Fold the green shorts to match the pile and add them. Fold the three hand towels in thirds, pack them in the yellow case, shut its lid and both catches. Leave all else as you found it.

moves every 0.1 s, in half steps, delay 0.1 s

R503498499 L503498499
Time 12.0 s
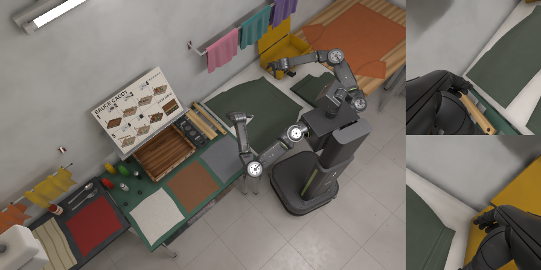C561 R578914590500600500458500591081t513490603i518589604m503590605r489590602l476588586e664858565 L510908493500600500542500409080t513510603i518411604m503410605r489410602l476412586e534897406

R519484495500504500500
R546464486498512499500
R570442480496520499500e550446488
R585432476494524498500e557420471
R589428475493524497500e555404453
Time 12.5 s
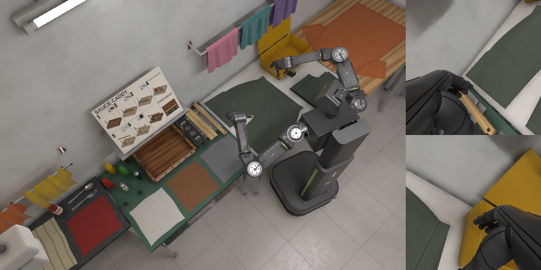C561 R585908588500600499464501593081t513490603i518589604m503590605r489590602l476588586e668854565 L510908493500600500542500409080t513510603i518411604m503410605r489410602l476412586e534897406

R589428475493524497500e557410447
R599438479493526497500e566420449
R612452482492528499500e578438456
R626464486490530498500e591454465
R634470487490532498500e602472471
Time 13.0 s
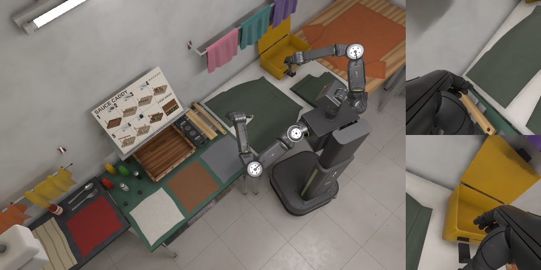C561 R607895584500600494484506598081t513490603i518589604m503590605r489590602l476588586e686835554 L510908493500600500542500409080t513510603i518411604m503410605r489410602l476412586e534897406

R636474487490532498500e600474464
R636474487490532498500e599476457
R634474487490532498500e601484456
R634474487490532498500e604500461
R636476487490532498500e605512464
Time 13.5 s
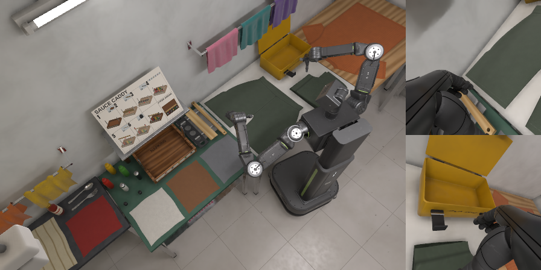C561 R632890581498599488504512599081t513490603i518589604m503590605r489590602l476588586e704831548 L510908493500600500542500409080t513510603i518411604m503410605r489410602l476412586e534897406

R636476487490532498500e600510454
R610480490493526497500e574504454
R568488491e541498467
Re515496484
hold
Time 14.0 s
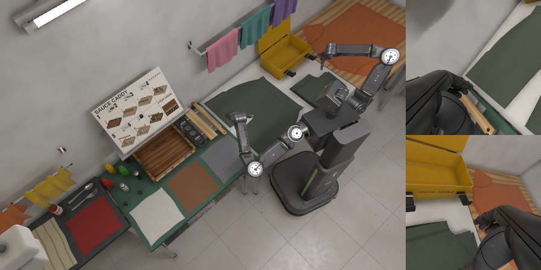C561 R654886579496599483522517596081t513490603i518589604m503590605r489590602l476588586e723833539 L510908493500600500542500409080t513510603i518411604m503410605r489410602l476412586e534897406

hold
hold
hold
hold
R503498499
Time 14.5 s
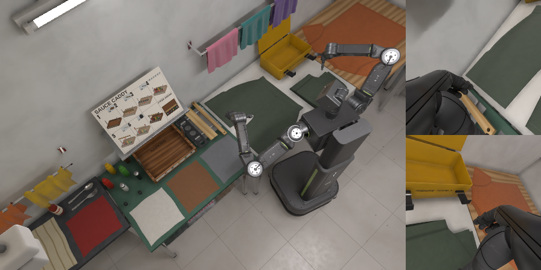C561 R654886579496599483522517596081t513490603i518589604m503590605r489590602l476588586e723832539 L510908493500600500542500409080t513510603i518411604m503410605r489410602l476412586e534897406

R505498498
hold
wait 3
R503498499
R503490499e499490497 L503488499e500492500
R503474499e499474497 L503474499e500476500
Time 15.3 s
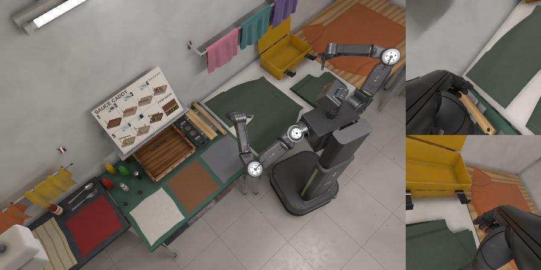C561 R654886579497599483522517596081t513490603i518589604m503590605r489590602l476588586e723832539 L510908493500600500542500409080t513510603i518411604m503410605r489410602l476412586e534897406

R503456499e499458497 L503454499e499460502
R503440499e499448497 L503440499e497448503
R503438499e501446498 L503436499e497446503
R503438499e500446500 L503438499e497444503
R503442499e500446500 L503442499e499446502
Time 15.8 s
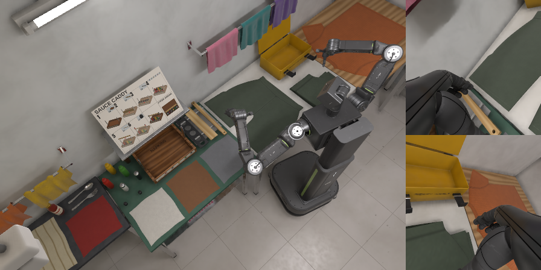C561 R654876579497599483522517596081t513490603i518589604m503590605r489590602l476588586e723822538 L510898493500600500542500409080t513510603i518411604m503410605r489410602l476412586e533887407

R503444499e500446500 L503444499e500446500
R503446499e500446500 L503446499e500446500
R503448499e500446500 L503448499e500448500
R503454499e499448502 L503452499e503448497
R503466499e500456504 L503466499e504456495
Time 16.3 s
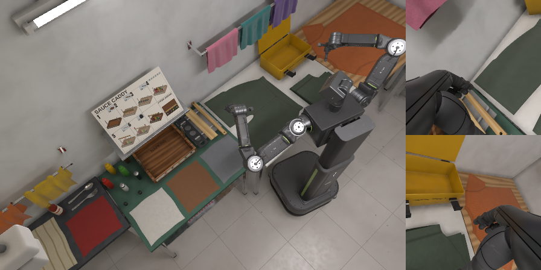C561 R654865579497599483522517596081t513490603i518589604m503590605r489590602l476588586e723811538 L510886493500600500542500409080t513510603i518411604m503410605r489410602l476412586e533876407

Re501474503
R503494499
hold
hold
hold
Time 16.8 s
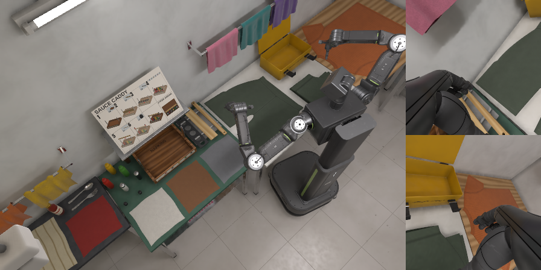C561 R654862579496599483522517596081t513490603i518589604m503590605r489590602l476588586e723808539 L510884493500600500542500409080t513510603i518411604m503410605r489410602l476412586e534873406

hold
B502501504
B510504516
B522508534
L495502502 B532512551
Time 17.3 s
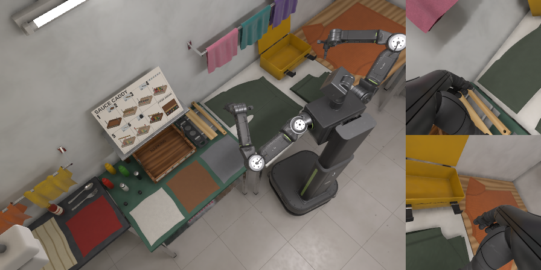C561 R650861580497599483519517597081t513490603i518589604m503590605r489590602l476588586e720808541 L508883490500600500545500411080t513510603i518411604m503410605r489410602l476412586e533873406

B538514561
B539515563
B536514558
B529511546
B518507529
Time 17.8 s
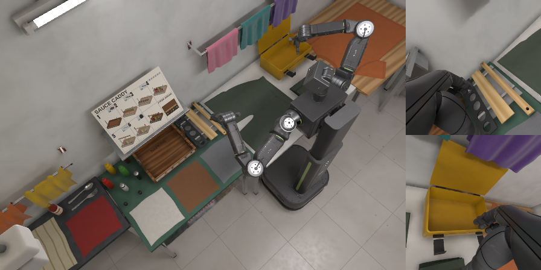C561 R605862593501598483498517598081t513490603i518589604m503590605r489590602l476588586e682808570 L487884473501600500564499423080t513510603i518411604m503410605r489410602l476412586e533873395

hold
hold
R509498499499500502500
hold
hold
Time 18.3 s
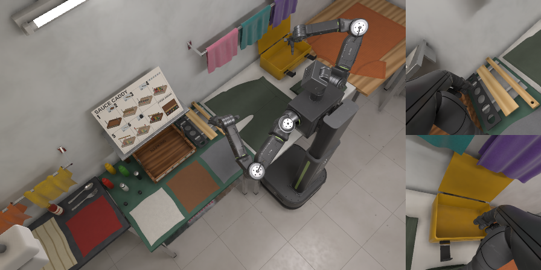C561 R603861592501599483495517598081t513490603i518589604m503590605r489590602l476588586e679808572 L487883470500600500565500424080t513510603i518411604m503410605r489410602l476412586e533873394

hold
hold
hold
hold
hold
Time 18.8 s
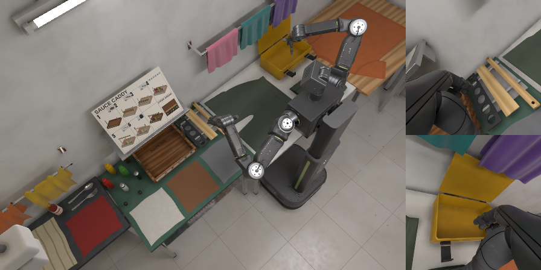C561 R602862593501598483495517598081t513490603i518589604m503590605r489590602l476588586e679808572 L486883471500600500565500424080t513510603i518411604m503410605r489410602l476412586e532873394

hold
hold
L503500499
L501502498501498498500
L498508499503496497500e499510502
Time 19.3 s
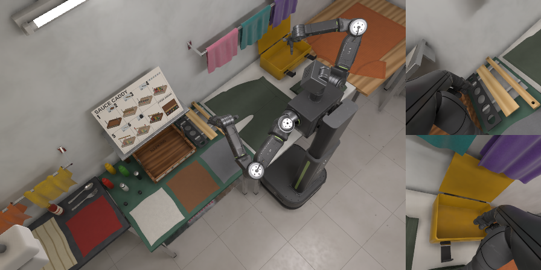C561 R602862593501598483495518598081t513490603i518589604m503590605r489590602l476588586e679808572 L486884471501600500565500424080t513510603i518411604m503410605r489410602l476412586e532873394

L493516502504494495500e495518507
L490526504507492494500e497526507
L486534507507490492500e496532509
L485544511508488490500e495538513
L484550517509488488500e491544518
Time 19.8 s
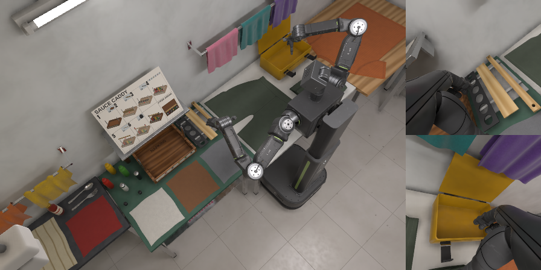C561 R602862593501598483495518598081t513490603i518589604m503590605r489590602l476588586e679808572 L484889472506600504570499428080t513510603i518411604m503410605r489410602l476412586e532878395

L483558528510488487500e486548525
L485564539510488487500e484552530
L486568551510490485500e482556536
L490570563510492487500e477554542
L496570576510494487500e473556552
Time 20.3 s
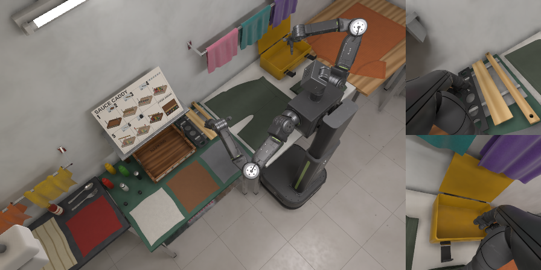C561 R602862593501598483495517598081t513490603i518589604m503590605r489590602l476588586e679808572 L480903480516598512575496434080t513510603i518411604m503410605r489410602l476412586e528888402

L502570587507496488500e470554559
L508564600506500490500e465548568
L513560608505504493500e462542573
L517552614501506496500e460534579
L521544616500508500500e459524581
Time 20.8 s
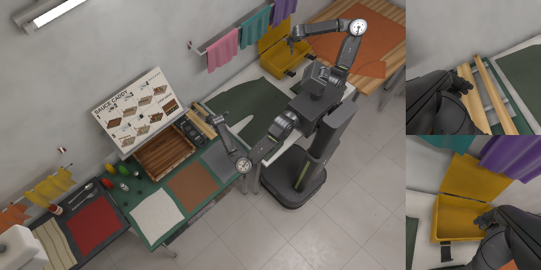C561 R602862593501598483495517598081t513490603i518589604m503590605r489590602l476588586e679808572 L481917501523596514574492433080t513510603i518411604m503410605r489410602l476412586e520897415

L524534617498508506500e459512583
L527528612496510509500e459502581
L525520605495510513500e461492577
L523516595494512515500e462484573
L519510583493510517500e465476568
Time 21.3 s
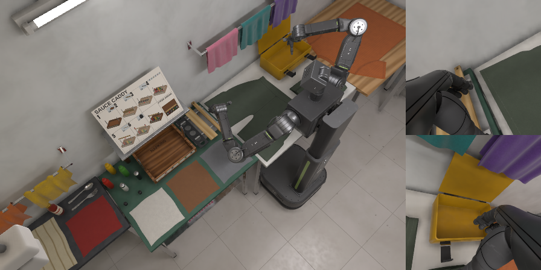C561 R602862593501598483495517598081t513490603i518589604m503590605r489590602l476588586e679808572 L485923522520598509570493429080t513510603i518411604m503410605r489410602l476412586e513898429

L514506572493510519500e469474561
L511502560493508519500e472470554
L508498550494508519500e477470547
L503498540495506517500e481470538
L501496530496504516500e486474531
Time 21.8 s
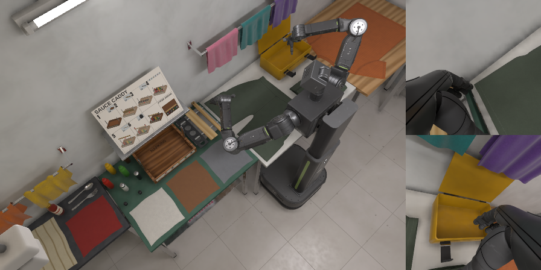C561 R602862593501598483495517598081t513490603i518589604m503590605r489590602l476588586e679808572 L486924536506600502566498425080t513510603i518411604m503410605r489410602l476412586e506892443

L500496522496502511500e489478523
L501496513496502509500e493486519
L502498507e496492511
L501498503
hold
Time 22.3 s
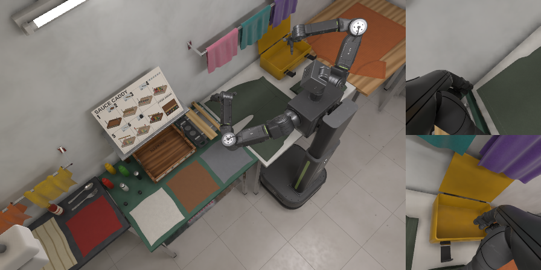C561 R602862593501598482495518598081t513490603i518589604m503590605r489590602l476588586e679808572 L486924539500600499565500424080t513510603i518411604m503410605r489410602l476412586e504889446

hold
hold
hold
L503498499
L503496497
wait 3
R482534502504488501500t500502501i500498501m500498500r500498500l500499501 L498504506t500498501i500502501m500502500r500502500l500501501
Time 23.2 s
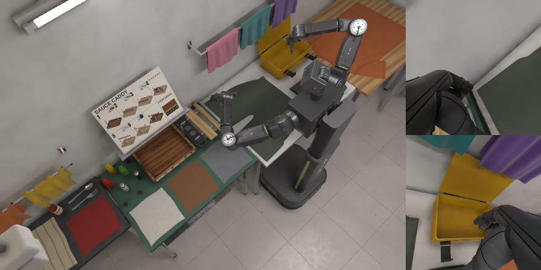C561 R602862593501598482495518598081t513490603i518589604m503590605r489590602l476588586e679808572 L486924539500600500565500424080t513510603i518411604m503410605r489410602l476412586e504888446

R462568504507476503500t500507501i500493501m500492500r500492500l500495503 L493510512t500493501i500507501m500508500r500508500l500505503
R444596506509468504500t500511501i500488501m500488500r500488500l500491504e455530549 L489516517t500489501i500512501m500512500r500512500l500509504
R438606505511464504500t500512500i500488500m500488500r500488500l501491504e447538557 L488518519t500487500i500512500m500512500r500512500l501509504
R438608505511464504500t500512500i500489500m500488500r500488500l501492503e444552564 L488518519t500488500i500511500m500512500r500512500l501508503
R438608504513464505500t500504500i500499500m500499500r500494500l500494502e443554561 L490516520t500496500i500501500m500502500r500506500l500506502
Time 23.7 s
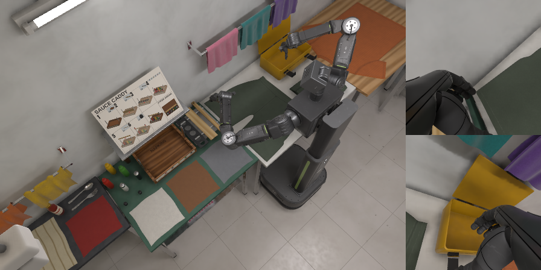C561 R593877594502599488478512597061t513502604i518575605m503576605r490576602l477578590e673812578 L484927542500600499565499424060t513497604i518425605m503424605r490423602l477422590e504890449

R438606504512464507500t501519499i500490500m500494500r500494500l500493501e443566563 L488514519t501481499i500510500m500507500r500506500l500507501
R438608504512464507500t500504500i500496500r500497500e443576561 L488516519t500496500i500504500m500504500
R438608504510464506500e444586560 L488516519
R442608505510464506500e450596555 L488518519
R454606512509470506500e459596548 L487520521
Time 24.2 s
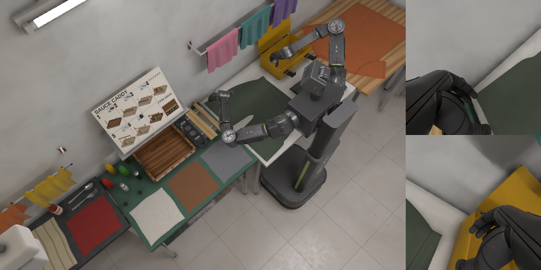C561 R578901596502600498451503587045t513511604i518568606m503569605r490569602l477570592e658829593 L481931547500600500565499424045t513489604i518432606m503431605r490431602l477430592e505892454

R467606517505478504500e472600543 L485524522
R478606523503484503500e476592533 L484526524
R483606526501488503500e483590528 L483528526
R484604528501488503500e483588521 L483528526
R484606528499488502500e481582516 L481528527
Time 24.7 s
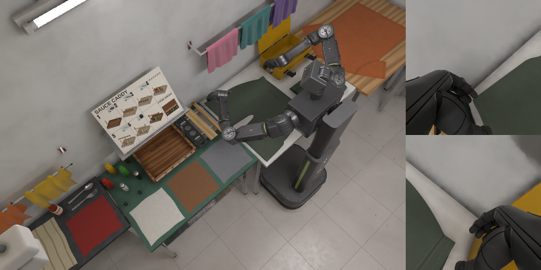C561 R572923601501600500440500580046t513510604i518569606m503569605r490569602l477570592e653847600 L477936552500600499565499424045t513489604i518432606m503431605r490431602l477430592e506894460

R484606528499488502500 L481528527
R485600526502488501500 L482526525
R489570517502492501500 L489518517
R494538509
R499512502
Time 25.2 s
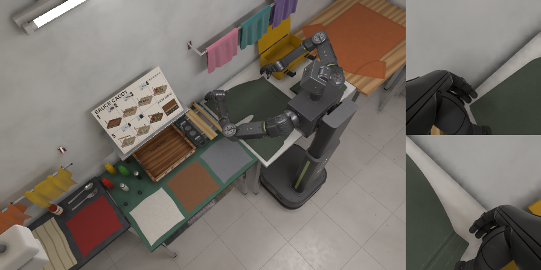C561 R569941606501600500435501576046t513510604i518569606m503569605r490569602l477570592e649859601 L474941557500600499565499424045t513490604i518432606m503431605r490431602l477430592e507896465

hold
hold
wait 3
R501498498
R499498497
hold
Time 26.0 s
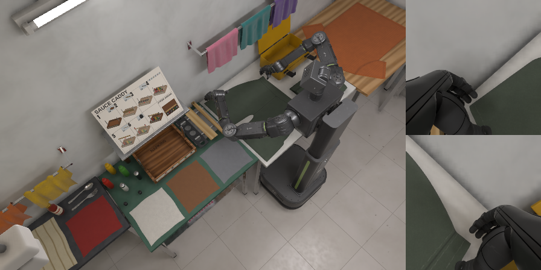C561 R569941606500600500435500576046t513510604i518569606m503569605r490569602l477570592e649859601 L474941557500600500565500424045t513490604i518432606m503431605r490431602l477430592e507896465

hold
hold
R500512500 L497510503
R498524499 L491522507
R496534499 L487532512
R494534500 L486534514
